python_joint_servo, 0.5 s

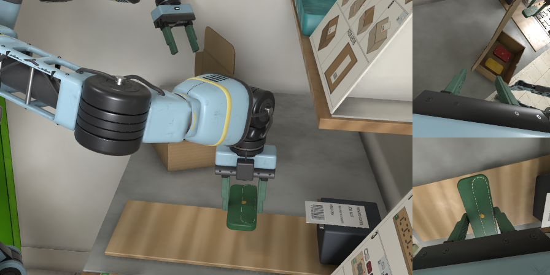R joints 100 59 -92 89 84 -78 -34, 516 -398 77, 1 -1 -100, 90 -43 1, 55. L joints 94 45 -67 83 103 -70 -36, 594 196 204, 15 -60 -78, -93 -35 9, 64. Torso joints 453. Base. Camera 78 -1292 694, 33 84 -43, 94 -35 4
right.servo_j([1.740, 1.030, -1.605, 1.547, 1.461, -1.365, -0.591])
right.gripper.move(0.055)
left.servo_j([1.641, 0.791, -1.177, 1.446, 1.798, -1.218, -0.633])
left.gripper.move(0.064)
torso.move(0.453)
base.move(0.000, 0.000, 0.000)

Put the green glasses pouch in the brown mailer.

right.servo_j([1.771, 0.871, -1.587, 1.725, 1.413, -1.436, -0.393])
right.gripper.move(0.047)
left.servo_j([1.637, 0.790, -1.179, 1.444, 1.797, -1.215, -0.635])
torso.move(0.454)
